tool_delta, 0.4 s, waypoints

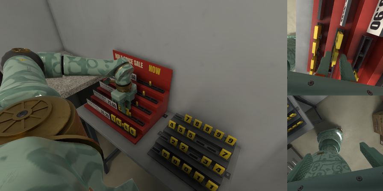R 286 126 -78, 0 100 0, 56 0 -83, 110. L -82 462 484, 0 100 1, 63 -1 78, 22. Base. Head 56 38. Camera 553, 0 62 78, 100 0 0

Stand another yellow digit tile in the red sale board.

R500500500 L500499492500500500499 B500500500 E500500
